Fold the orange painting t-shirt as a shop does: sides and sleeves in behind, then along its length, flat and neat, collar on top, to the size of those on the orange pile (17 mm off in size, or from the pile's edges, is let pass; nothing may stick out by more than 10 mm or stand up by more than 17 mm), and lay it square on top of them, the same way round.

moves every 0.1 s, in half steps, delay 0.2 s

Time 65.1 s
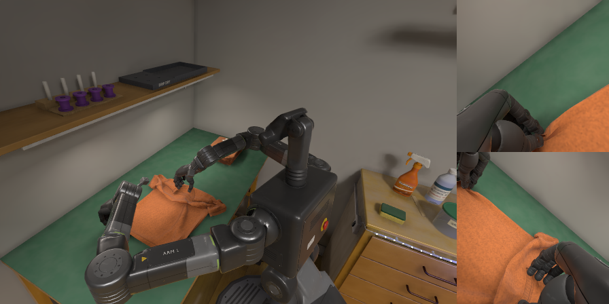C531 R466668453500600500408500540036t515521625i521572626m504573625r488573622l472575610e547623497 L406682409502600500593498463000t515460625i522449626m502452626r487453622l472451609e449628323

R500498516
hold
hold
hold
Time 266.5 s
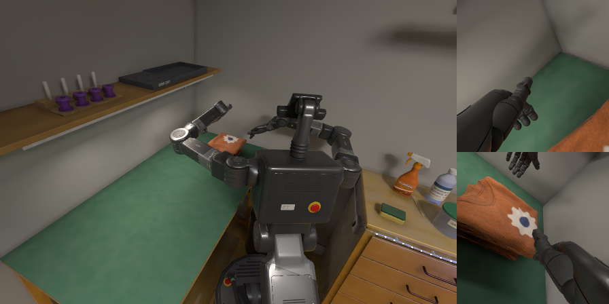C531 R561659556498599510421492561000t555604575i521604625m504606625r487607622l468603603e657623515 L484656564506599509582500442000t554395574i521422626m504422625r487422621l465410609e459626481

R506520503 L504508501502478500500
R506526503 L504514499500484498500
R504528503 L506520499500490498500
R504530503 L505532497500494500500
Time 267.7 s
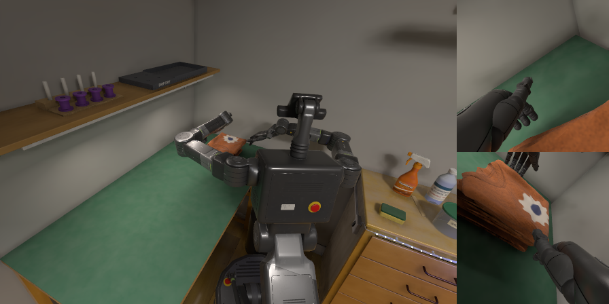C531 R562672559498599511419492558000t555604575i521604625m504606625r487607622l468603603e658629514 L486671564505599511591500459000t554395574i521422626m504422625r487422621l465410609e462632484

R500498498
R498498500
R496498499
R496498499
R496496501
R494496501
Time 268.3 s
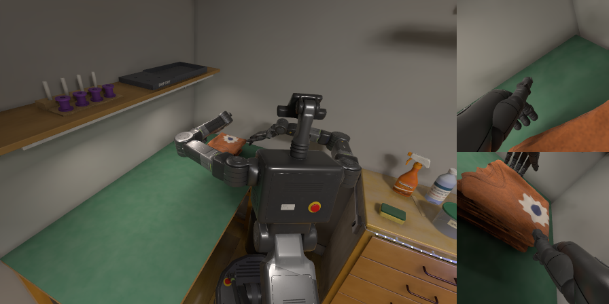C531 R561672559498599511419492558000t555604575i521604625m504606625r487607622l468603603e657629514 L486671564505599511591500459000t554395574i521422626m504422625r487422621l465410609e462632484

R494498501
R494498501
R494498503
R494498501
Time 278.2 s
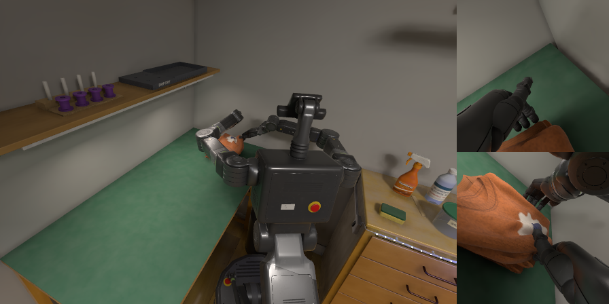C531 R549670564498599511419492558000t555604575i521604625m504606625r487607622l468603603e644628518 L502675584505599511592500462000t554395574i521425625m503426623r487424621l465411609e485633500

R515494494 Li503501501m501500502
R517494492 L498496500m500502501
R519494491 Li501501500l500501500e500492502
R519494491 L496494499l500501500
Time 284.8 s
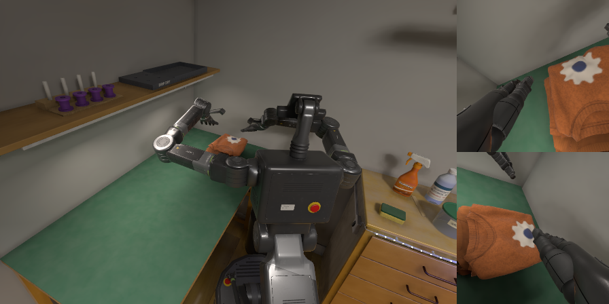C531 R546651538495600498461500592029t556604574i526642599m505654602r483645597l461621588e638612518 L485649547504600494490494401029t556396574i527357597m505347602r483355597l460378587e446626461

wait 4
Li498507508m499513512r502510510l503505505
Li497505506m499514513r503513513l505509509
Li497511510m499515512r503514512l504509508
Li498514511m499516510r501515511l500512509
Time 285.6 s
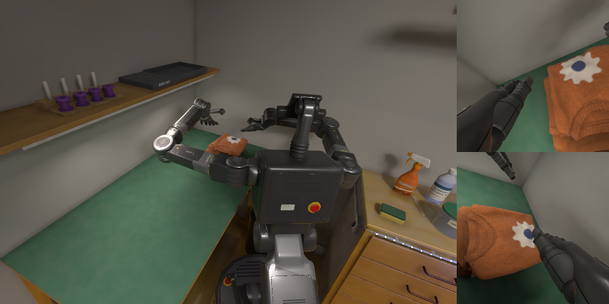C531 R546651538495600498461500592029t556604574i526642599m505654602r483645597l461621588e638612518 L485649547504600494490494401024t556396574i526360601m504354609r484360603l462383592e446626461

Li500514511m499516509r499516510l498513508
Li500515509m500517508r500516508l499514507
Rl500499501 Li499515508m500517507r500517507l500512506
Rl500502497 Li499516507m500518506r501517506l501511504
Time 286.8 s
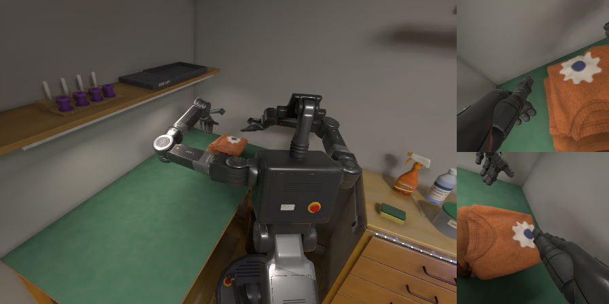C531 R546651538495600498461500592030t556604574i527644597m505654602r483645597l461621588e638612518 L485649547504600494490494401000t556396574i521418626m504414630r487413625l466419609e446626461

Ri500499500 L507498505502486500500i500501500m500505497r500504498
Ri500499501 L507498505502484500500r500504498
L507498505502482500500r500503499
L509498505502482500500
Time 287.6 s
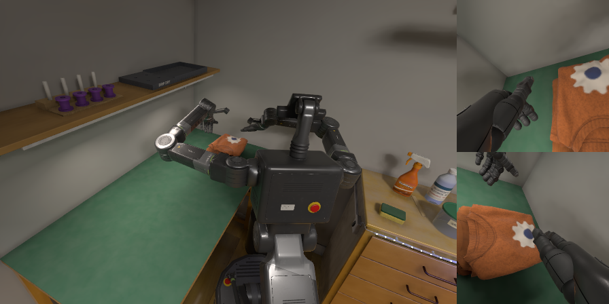C531 R546651538495600498461500592030t556604574i527644596m505654602r483645597l461620588e638612518 L487649550506600496510496401000t556396574i521422626m504422625r487421622l467421609e447625464

L509500507502476498500
L509500507502474500500
L509500505502474500500
L509500505502476500500
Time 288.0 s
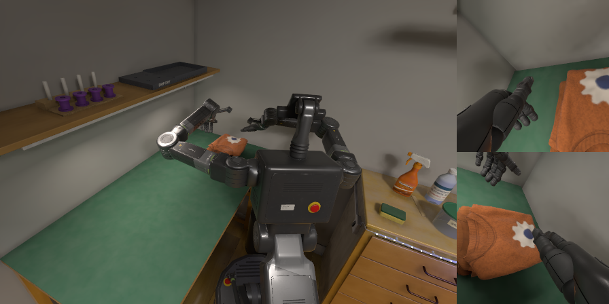C531 R546651538495600498461500592030t556604574i527644596m505654602r483645597l461620588e638612518 L488650552508600499529497404000t556396574i521423626m504422625r487421622l467421609e449625467

L509502505502474500500
L509502505502474498500
L511502506502474498500
L509504505502474500500
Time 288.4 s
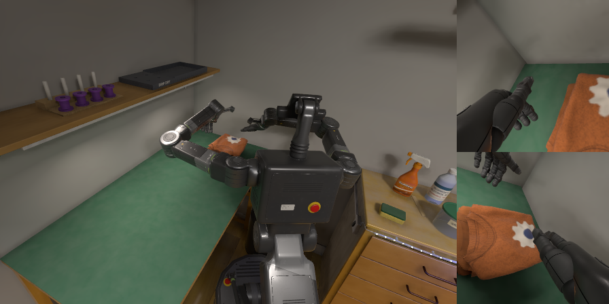C531 R546651538495600498461500592030t556604574i527644596m505654602r483645597l461621588e638612518 L490651554508600502546498411000t556396574i521423626m504422625r487421622l467421609e451625471

L510504503502474500500
L510504503502476500500
L510506503502476500500
L510506503502476498500e516498518
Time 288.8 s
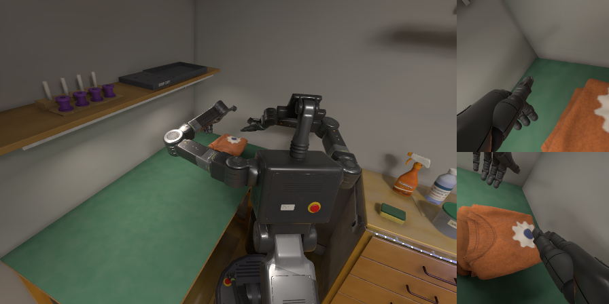C531 R546651538495600498461500592030t556604574i527644596m505654602r483645597l461621588e638612518 L491652555508600505561499421000t556396574i521423626m504422625r487421622l467421609e454626475

L510506501502476498500e516496518
L508506501502476500500
L508508501502478500500
L508506501502480500500
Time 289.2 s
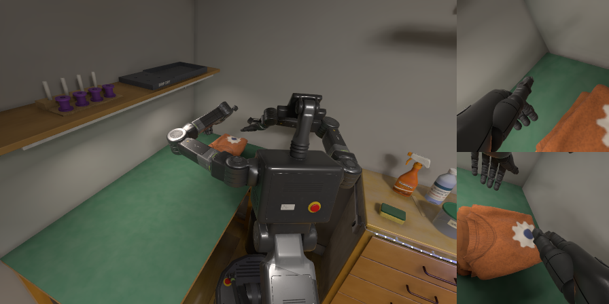C531 R546651538495600498461500592030t556604574i527644596m505654602r483645597l460621588e638612518 L493653556508599508574500433000t556396574i521423626m504422625r487421622l467421609e457625479

L508506499502480500500
Rl500499501 L510512499500484500500
Rl500502497 L510522497500490500500
L513534496500494500500
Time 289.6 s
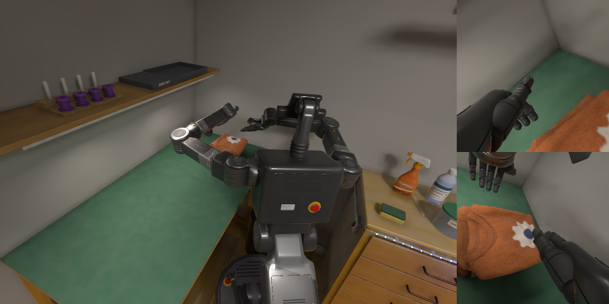C531 R546651538495600498461500592030t556604574i527644596m505654602r483645597l460621588e638612518 L494655557506599510582500443000t556396574i521423626m504422625r487421622l467421609e459626481

L513538494500496500500
L511532495
L506514497500498500500
hold
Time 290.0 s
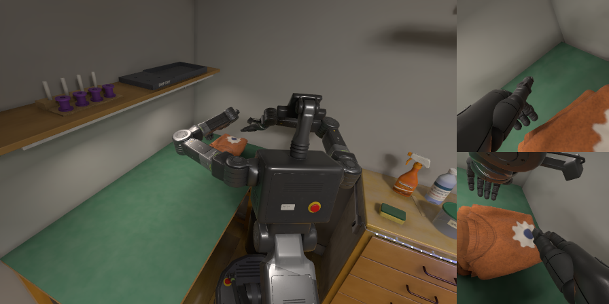C531 R546651538495600498461500592030t556604574i527644596m505654602r483645597l461621588e638612517 L496663556506599510585500448000t556396574i521423626m504422625r487421622l467421609e461630483

hold
hold
L500500498
L502504498
L502506498
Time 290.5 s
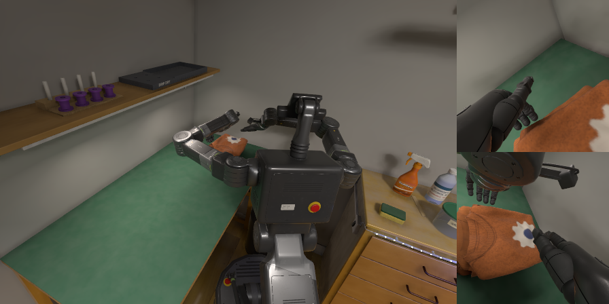C531 R546651538495600498461500592030t556604574i527644596m505654602r483645597l461621588e638612517 L497664556506599510586500449000t556396574i521423626m504422625r487421622l467421609e461630483

L502508498
L502508498
L502508498
L502508498
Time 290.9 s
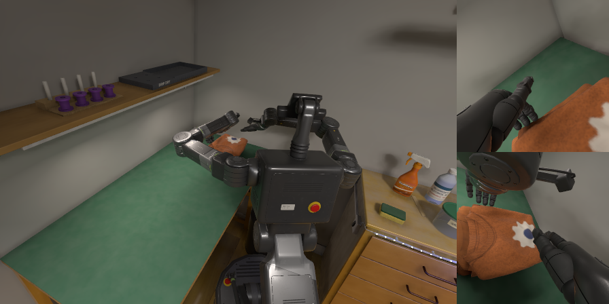C531 R546651538495600498461500592030t556604574i527644596m505654602r483645597l461621588e638612517 L497666556506599510586500449000t556396574i521423626m504422625r487421622l467421609e461632482

L505508497
L503506496
L502504498
L504502499
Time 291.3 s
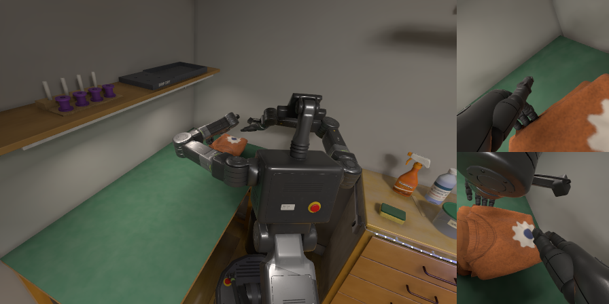C531 R546651538495600498461500592030t556604574i527644596m505654602r483645597l461621588e638612517 L497668556506599510586500449000t556396574i521422626m504422625r487421622l467421609e461633482

Rl500499501 L506500497
Rl499502497 L507498495
L507496495
L507496495
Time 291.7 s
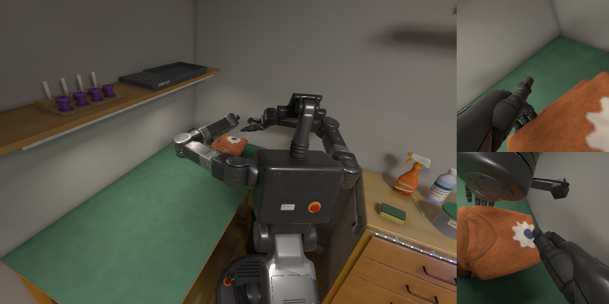C531 R546651538495600498461500592030t556604574i527644596m505654602r483645597l461620589e638612517 L497669556506599510586500449000t556396574i521422626m504422625r487421622l467421609e461633482

L509496495e500494502
L509498495
L509498495
L507498495
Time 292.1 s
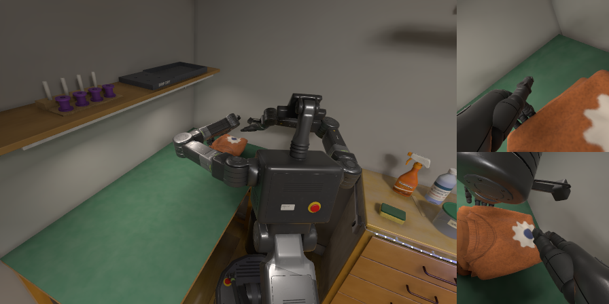C531 R546651538495600498461500592030t556604574i527644596m505654602r483645597l460621588e638612518 L498669555506599510586500448000t556396574i521422626m504422625r487421622l467421609e461633483

L509496495
L509496495
L509498495
L509498495
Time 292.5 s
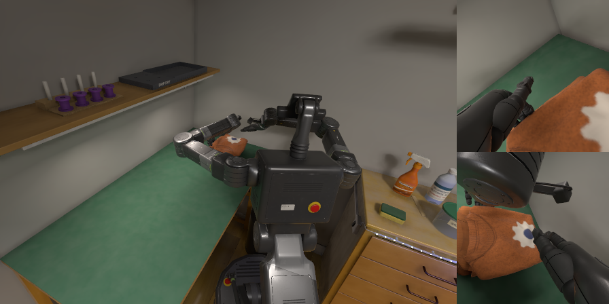C531 R546651538495600498461500592030t556604574i527644596m505654602r483645597l460621588e638612518 L500669555506599510586500449000t556396574i521422626m504422625r487421622l467421609e461632483

L509498495
L509498495
L507498495
L507498495
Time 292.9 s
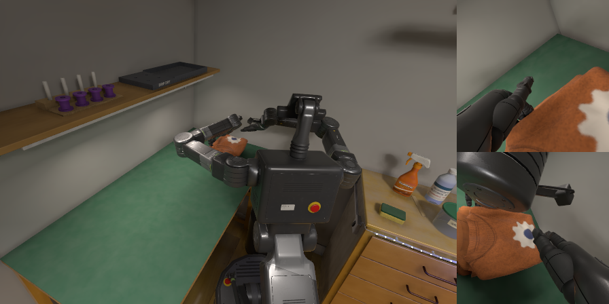C531 R546651538495600498461500592030t556604574i527644596m505654602r483645597l460621588e638612518 L501669554506599510586500449000t556396574i521422626m504422625r487421622l467421609e462632483

hold
Rl500499501
Rl500502497
hold
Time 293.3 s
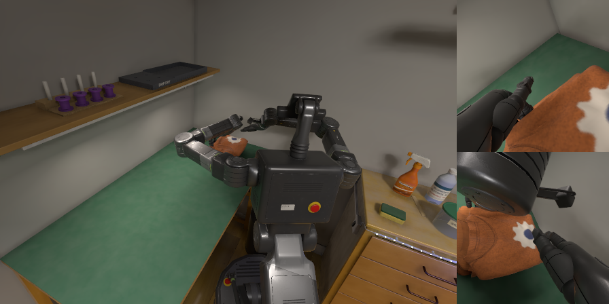C531 R546651538495600498461500592030t556604574i527644596m505654602r483645597l461620589e638612518 L502669553506599510586500449000t556396574i521422626m504422625r487421622l467421609e462633484

hold
L502492498
L500488498
L498486500
L496486501
L494486503
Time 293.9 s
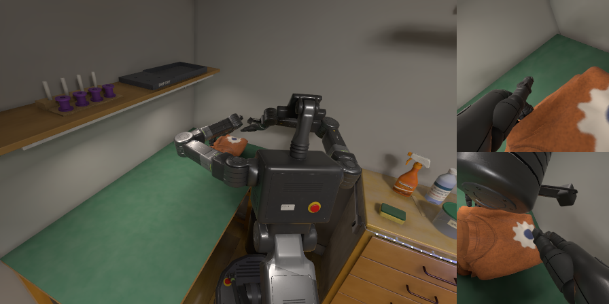C531 R546651538495600498461500592030t556604574i527644596m505654602r483645597l461621588e638612518 L501668553506599510586500448000t556396574i521422626m504422625r487421622l467421609e462632484

L492488503
L491488505
L489488507
L487486506
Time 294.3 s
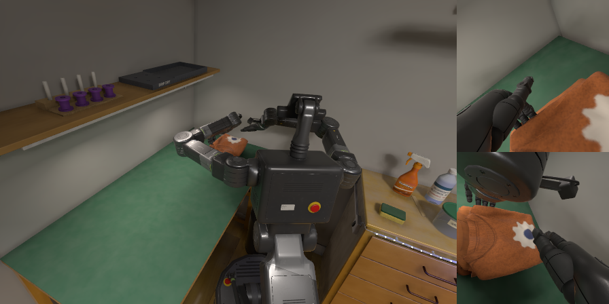C531 R546651538495600498461500592030t556604574i527644596m505654602r483645597l461621588e638612518 L500666554506599510586500449000t556396574i521422626m504422625r487421622l467421609e462631483

L487488506
L489486507500502500500
L489486507500504500500
L489484505502506500500
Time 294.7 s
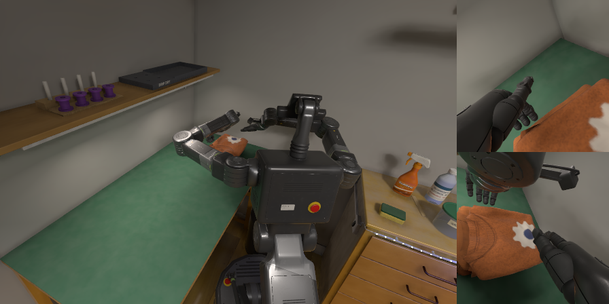C531 R546651538495600498461500592030t556604574i527644596m505654602r483645597l461621588e638612518 L497664556506599510585500448000t556396574i521422626m504422625r487421622l467421609e461630483

L489484505502506500500
L491484505
L494486503500504500500
L494486503500506500500
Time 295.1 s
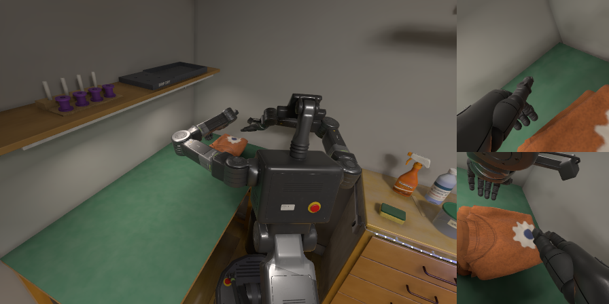C531 R546651538495600498461500592030t556604574i527644596m505654602r483645597l461621588e638612518 L494661558507599510584500445000t556396574i521422626m504422625r487421622l467421609e460629481

L494486503
Rl500499501 L495488503500504500500
Rl499502497 L498490502
hold
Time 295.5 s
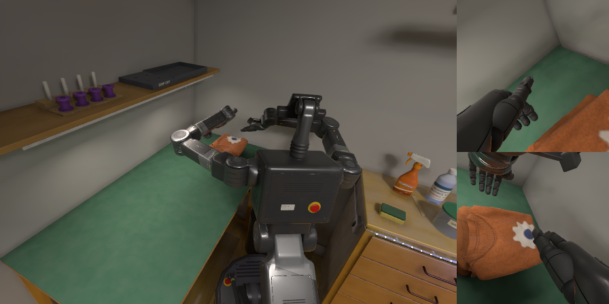C531 R546651538495600498461500592030t556604574i527644596m505654602r483645597l461620588e638612518 L492659559507599510582500442000t556396574i521422626m504422625r487421622l467421609e459628481

L500496498
hold
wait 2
L503498492
L506502485
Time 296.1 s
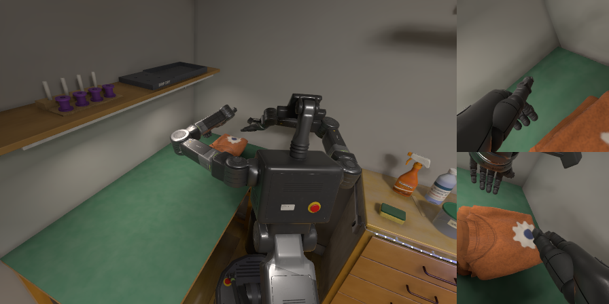C531 R546651538495600498461500592030t556604574i527644596m505654602r483645597l460621588e638612518 L492658559507599510581500442000t556396574i521422626m504422625r487421622l467421609e459628481

L509504479
L509506477e493498491
L509508479
L509510479
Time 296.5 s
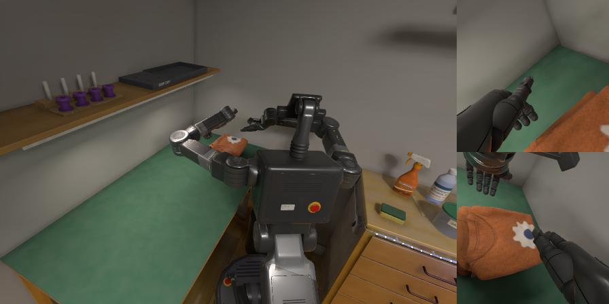C531 R546651538495600498461500592030t556604574i527644596m505654602r483645597l460621588e638612518 L493659556507599510581500442000t556396574i521422626m504422625r487421622l467421609e458629480

L509516481
R502498498 L508516485
L508516489
Rl500499501 L507516491
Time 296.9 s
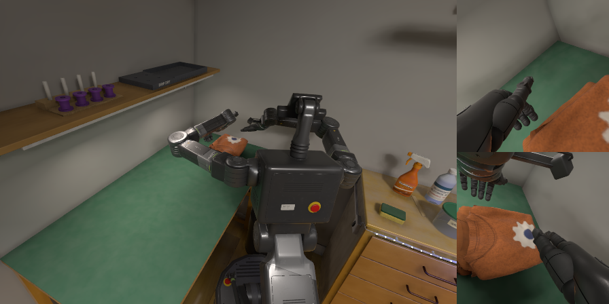C531 R546651538495600498461500592030t556604574i527644596m505654602r483645597l460621588e638612517 L494663552507599510581500442000t556396574i521422626m504422625r487421622l467421609e456629478

Rl500502497 L505518493
L505518497
L505516497
L505512497
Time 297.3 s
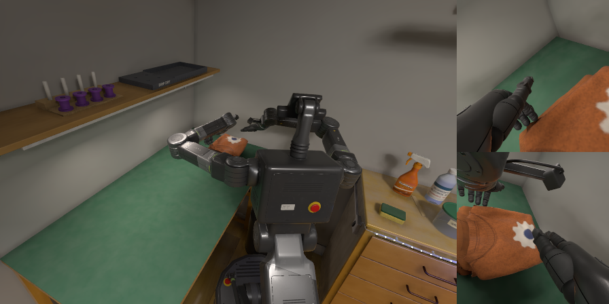C531 R546651538495600498461500592030t556604574i527644596m505654602r483645597l461620589e638612517 L495667551507599510581500442000t556396574i521422626m504422625r487421622l467421609e456631477

L505506497
hold
L506498497
L506498497500498500500
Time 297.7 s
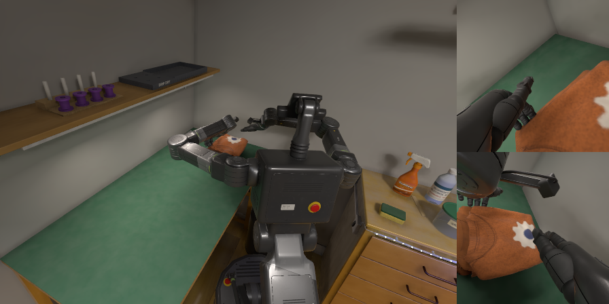C531 R546651538495600498461500592030t556604574i527644596m505654602r483645597l461621588e638612517 L496669551507599510581500442000t556396574i521422626m504422625r487421622l467421609e456632477

L508496497
L508496497
L511496495500498500500
L509498495
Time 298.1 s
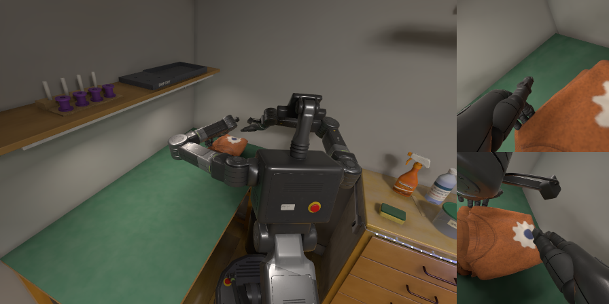C531 R546651538495600498461500592030t556604574i527644596m505654602r483645597l461621588e638612517 L497669550507599510582500443000t556396574i521422626m504422625r487421622l467421609e457633478

L509498495500498502500
L509498495
L511496495500498500500
L509496495
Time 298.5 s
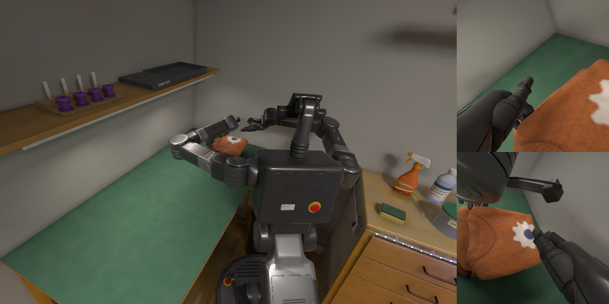C531 R546651538495600498461500592030t556604574i527644596m505654602r483645597l461621588e638612517 L498669550506599509583500444000t556396574i521422626m504422625r487421622l467421609e458633479

L509498495500498500500
L508498497
L508498497500498500500
Rl500499501 L508498497
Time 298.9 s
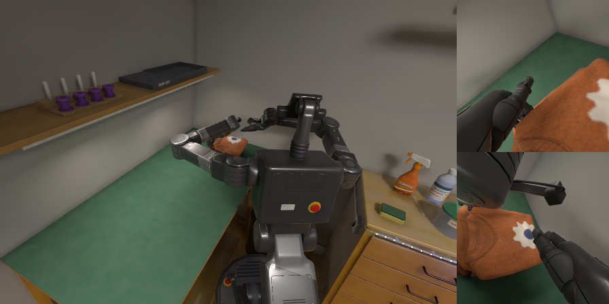C531 R546651538495600498461500592030t556604574i527644596m505654602r483645597l461621588e638612517 L500669549506599510583500445000t556396574i521422626m504422625r487421622l467421609e458633480

Rl499502497 L509498495
L506496497
L502492498
L500488498
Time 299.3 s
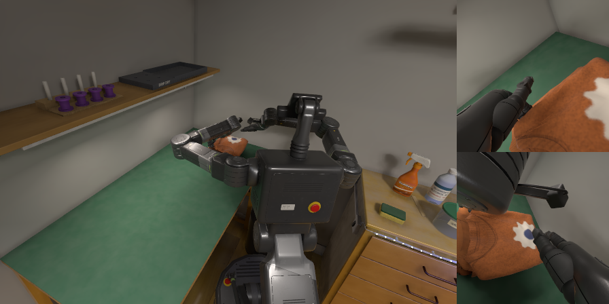C531 R546651538495600498461500592030t556604574i527644596m505654602r483645597l461620589e638612517 L501669549507599510584500445000t556396574i521422626m504422625r487421622l467421609e459633480

L498486500
L496486501
L494486503
L491488505
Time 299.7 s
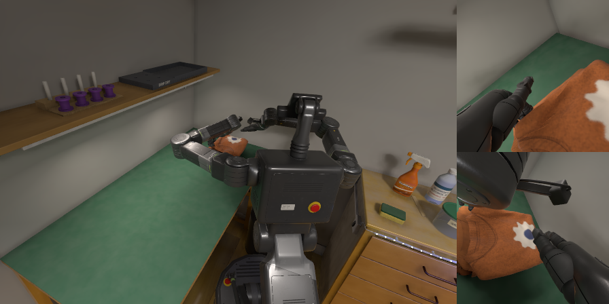C531 R546651538495600498461500592030t556604574i527644596m505654602r483645597l460621588e638612517 L500667549507599510584500445000t556396574i521422626m504422625r487421622l467421609e459632480

L489488507
L487488508
L487488508
L486488510
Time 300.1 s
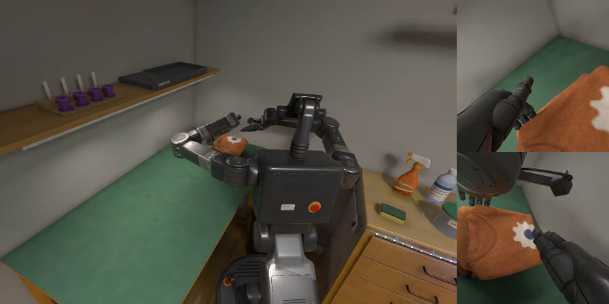C531 R546651538495600498461500592030t556604574i527644596m505654602r483645597l460621588e638612517 L498665551507599510584500445000t556396574i521422626m504422625r487421622l467421609e458631480

L488486510e498488500
L491484509502502500500
L491484509502504500500
L493486509500506500500
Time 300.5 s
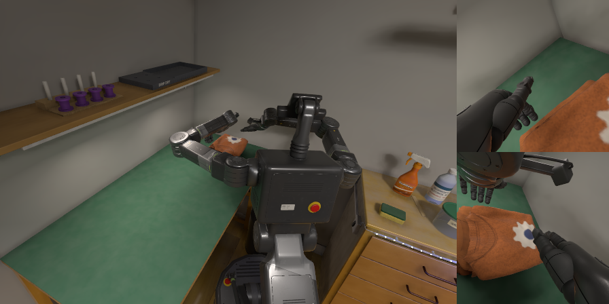C531 R546651538495600498461500592030t556604574i527644596m505654602r483645597l460621588e638612518 L495663553507599510584500445000t556396574i521422626m504422625r487421622l467421609e458630479

L494484511
Rl500499501 L496484512500504500500
Rl500502497 L497486510
L497488508502504500500
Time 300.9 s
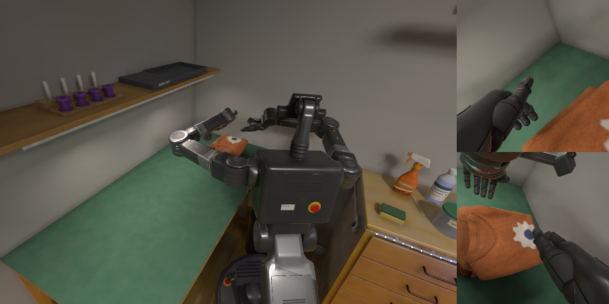C531 R546651538495600498461500592030t556604574i527644596m505654602r483645597l460620588e638612518 L493660556507599509582500442000t556396574i521422626m504422625r487421622l467421609e458628479

L499488508
L499490506500502502500
L501492504
L502496500500502500500
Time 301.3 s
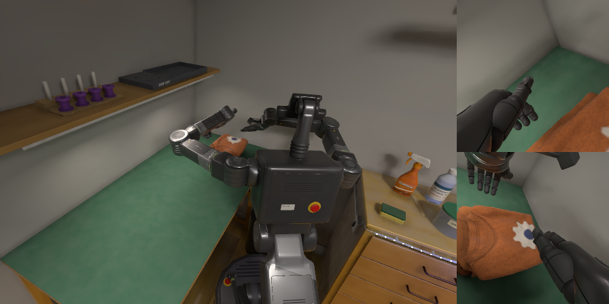C531 R546651538495600498461500592030t556604574i527644596m505654602r483645597l461621588e638612518 L492658558507599510581500441000t556396574i521422626m504422625r487421622l467421609e458628480

hold
hold
hold
Rt503498501i499498502m500499500l500500499
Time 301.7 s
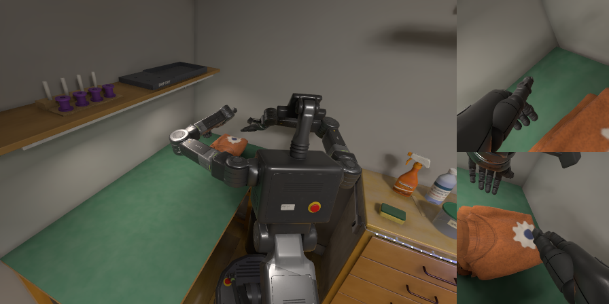C531 R546651538495600498461500592030t556604574i527644596m505654602r483645597l461621588e638612518 L492658558507599509580500440000t556396574i521422626m504422625r487421622l467421609e458628480

Rt519481512i498490511m500493507r500498502
Rt521453530i496482517m499483514r502490510l501500500
Rt499425544i495469523m499471518r503482516l505496505
Rt456411539m499461516r504470519l507493507
Rt446430520i498483509r503478513l508491508
